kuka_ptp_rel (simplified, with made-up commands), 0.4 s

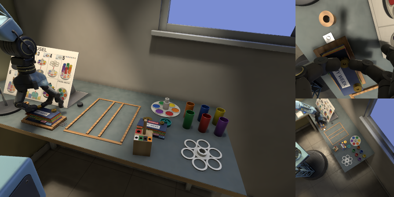R joints -43 51 -27 108 42 30 29, 647 232 848, 2 -1 -100, 75 -66 3, 14, tips 0 -20 156, 30 86 177, 0 17 159, -30 79 178. Torso joints 581. Camera 55 -239 1268, 88 -4 -48, 1 -100 9

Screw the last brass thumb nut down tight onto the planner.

PTP_REL {A1 -3.73, A2 1.91, A3 -5.06, A4 -0.50, A5 5.49, A6 3.40, A7 17.97}
GRIP(0.0)
